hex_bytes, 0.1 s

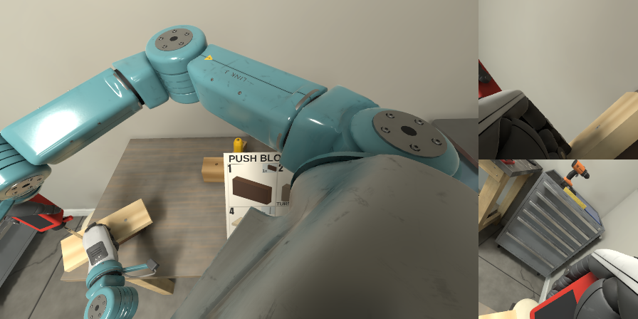R -428 383 166, -7 100 3, -98 -7 17, 28, tips -10 23 119, 23 61 123, 7 72 125. L -372 534 198, -45 71 54, 46 71 -54, 0, tips 21 -44 80, 17 -48 125, 6 -44 75. Base. Head -55 49. Camera 628, 0 76 65, 100 0 0

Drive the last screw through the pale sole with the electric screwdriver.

7FC809802800800800DC0800800800800800800800800800800800800800800800FFF800800800800800800800800800800800800800800
